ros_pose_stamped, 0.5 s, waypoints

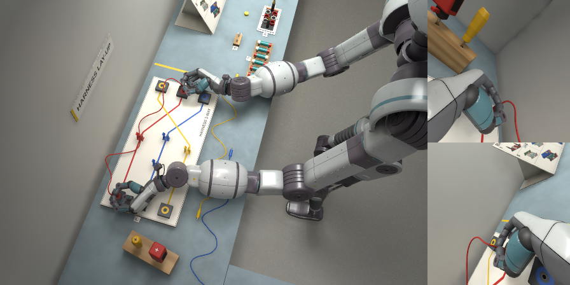R 769 9 65, 79 56 -25, 52 -83 -21, 0, tips 24 46 133, 29 65 136, 9 56 79. L 871 527 66, 97 5 -24, 9 -98 16, 0, tips 29 -47 134, 28 -66 137, 9 -56 79. Base. Camera 454 851 1495, 8 -41 -91, -96 -27 4
right_pose: {position: {x: 0.7688, y: 0.0087, z: 0.0654}, orientation: {x: -0.776, y: -0.158, z: -0.559, w: 0.246}}
right_gripper: {position: 0.0000}
right_thumb: {thumb_x: 0.0237, thumb_y: 0.0465, thumb_z: 0.1333}
right_index: {index_x: 0.0287, index_y: 0.0647, index_z: 0.1360}
right_middle: {middle_x: 0.0088, middle_y: 0.0561, middle_z: 0.0788}
left_pose: {position: {x: 0.8708, y: 0.5267, z: 0.0656}, orientation: {x: 0.783, y: 0.087, z: 0.615, w: 0.036}}
left_gripper: {position: 0.0000}
left_thumb: {thumb_x: 0.0292, thumb_y: -0.0466, thumb_z: 0.1341}
left_index: {index_x: 0.0281, index_y: -0.0656, index_z: 0.1373}
left_middle: {middle_x: 0.0087, middle_y: -0.0563, middle_z: 0.0785}
base: {forward: 0.0000, left: 0.0000, turn_left: 0.000}

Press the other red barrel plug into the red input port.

right_pose: {position: {x: 0.7713, y: 0.0074, z: 0.0554}, orientation: {x: -0.782, y: -0.158, z: -0.552, w: 0.242}}
right_thumb: {thumb_x: 0.0280, thumb_y: 0.0715, thumb_z: 0.1188}
right_index: {index_x: 0.0321, index_y: 0.0440, index_z: 0.1205}
right_middle: {middle_x: 0.0088, middle_y: 0.0561, middle_z: 0.0784}
left_pose: {position: {x: 0.8743, y: 0.5215, z: 0.0556}, orientation: {x: 0.787, y: 0.087, z: 0.609, w: 0.041}}
left_thumb: {thumb_x: 0.0282, thumb_y: -0.0716, thumb_z: 0.1188}
left_index: {index_x: 0.0327, index_y: -0.0430, index_z: 0.1197}
left_middle: {middle_x: 0.0087, middle_y: -0.0559, middle_z: 0.0789}
base: {forward: -0.0006, left: 0.0002, turn_left: -0.001}
